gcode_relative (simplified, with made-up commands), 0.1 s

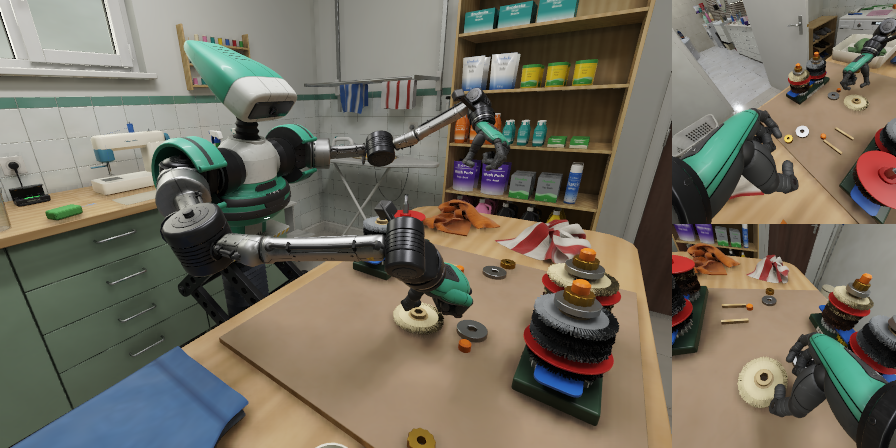R 628 -191 64, -30 30 -91, 71 71 0, 23, tips 17 20 107, 17 73 107, 7 44 74, -10 40 66, -22 39 60. L 644 222 231, -23 -36 -91, -83 55 -1, 24, tips 16 -20 107, 16 -74 108, 6 -43 74, -10 -40 66, -21 -39 60. Base. Camera 734 -709 413, -46 82 -35, 88 48 -3

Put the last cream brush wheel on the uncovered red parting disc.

T1 G91 G1 X-2.3 Y1.7 Z-1.5 A0.0 B0.0 C0.0 S23.3
T2 G91 G1 X0.0 Y0.0 Z0.0 A0.0 B0.0 C0.0 S23.8
